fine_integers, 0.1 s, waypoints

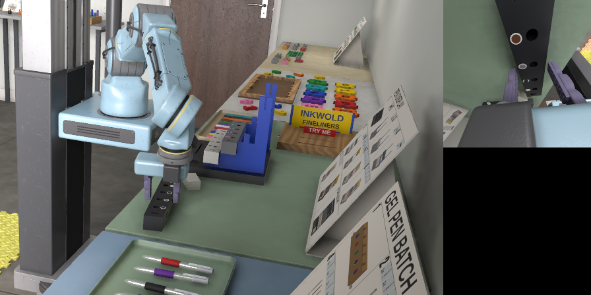R 391 -565 33, -2 17 -98, -99 -14 0, 47. Base. Camera 667 -1573 494, -17 93 -31, 97 21 9
39146,-56479,3317,-22774,19822,2025,4652,0,0,0

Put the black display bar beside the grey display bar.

38864,-56515,2506,-22776,19824,2003,3884,0,14,0
